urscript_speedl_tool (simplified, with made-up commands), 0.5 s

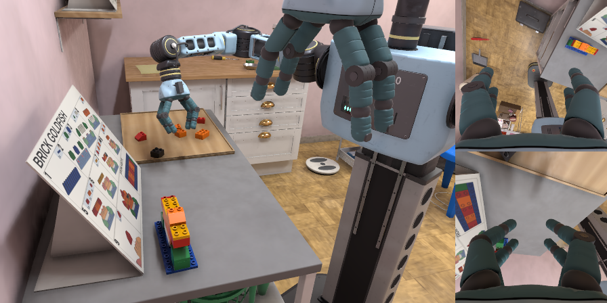R -120 375 898, 22 92 -32, 83 0 56, 44, tips 19 -30 131, 19 31 131, -19 30 131, -19 -30 131. L 95 105 331, 0 100 0, -61 0 79, 112, tips 19 66 131, 19 -66 131, -19 -66 131, -19 66 131. Base. Camera 511, 2 45 89, 100 -4 0

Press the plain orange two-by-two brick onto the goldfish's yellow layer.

right: speedl(in_tool([0.250, 0.135, -0.024, -0.08, -0.08, -0.16]), a=5)
right: rq_move(154)
right: set_thumb([0.000, 0.000, 0.000])
right: set_index([0.000, 0.000, 0.000])
right: set_middle([0.000, 0.000, 0.000])
right: set_ring([0.000, 0.000, 0.000])
left: speedl(in_tool([0.000, 0.000, 0.000, 0.00, 0.00, 0.00]), a=5)
left: rq_move(0)
left: set_thumb([0.000, 0.000, 0.000])
left: set_index([0.000, 0.000, 0.000])
left: set_middle([0.000, 0.000, 0.000])
left: set_ring([0.000, 0.000, 0.000])
set_base([0.000, 0.000, 0.000])
